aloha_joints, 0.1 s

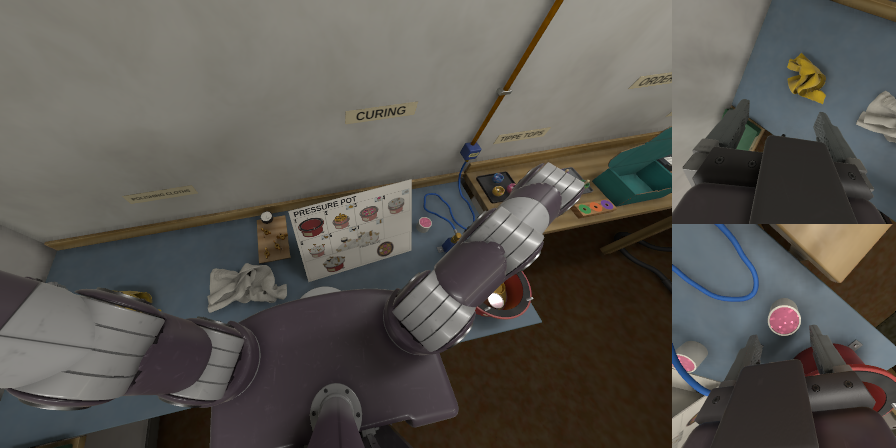R joints 60 69 10 66 0 35 -16, 304 -620 75, 0 0 -100, -70 -72 0, 70. L joints 65 14 -6 132 0 10 -50, 231 560 378, 21 46 -86, 30 -87 -39, 94. Torso joints 823. Base. Camera 7 -14 882, 49 -10 -87, -20 -98 0
[1.141, 0.240, -0.106, 2.298, -0.001, 0.176, -0.878, 1.00, 1.055, 1.199, 0.180, 1.146, -0.003, 0.618, -0.282, 0.75, 0.823, 0.000, 0.000, 0.000]

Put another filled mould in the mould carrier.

[1.141, 0.240, -0.106, 2.298, -0.002, 0.176, -0.877, 1.00, 1.056, 1.206, 0.176, 1.136, -0.003, 0.626, -0.257, 0.75, 0.823, 0.000, 0.000, 0.000]
